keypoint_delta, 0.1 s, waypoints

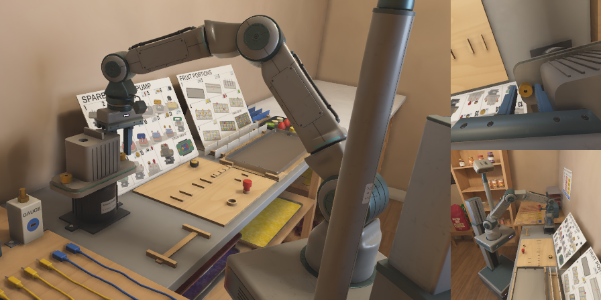R -239 411 1006, 1 100 0, -63 1 -77, 32. Base. Camera 563, 3 35 93, 100 -9 0

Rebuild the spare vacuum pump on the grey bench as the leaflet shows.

R501501501497499500501499498 B500500500
